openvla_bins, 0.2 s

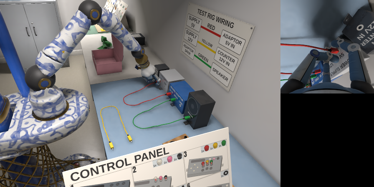R 89 -68 1158, 40 64 66, 86 -52 -3, 30, tips 0 24 115, 22 8 144, -21 8 142. Base. Camera 669, 4 -80 -60

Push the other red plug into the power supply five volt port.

128 128 128 128 128 128 50 128 128 128 127 129 129 126 130 131 128 128 128
